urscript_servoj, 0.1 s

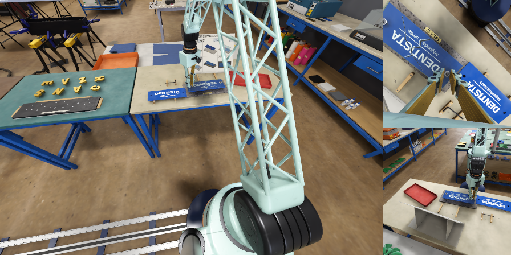R joints -5 47 87 0 47 -29, 899 83 952, -1 0 -100, -57 82 0, 19. Torso joints 146. Base. Camera 52 200 1565, 57 -9 -81, -15 -99 0
servoj([-0.0941, 0.8206, 1.5170, 0.0020, 0.8118, -0.5122])
rq_move(227)
set_torso([0.146])
set_base([0.000, 0.000, 0.0000])

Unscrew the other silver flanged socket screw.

servoj([-0.0956, 0.8160, 1.5254, -0.0031, 0.7993, -0.8736])
rq_move(255)
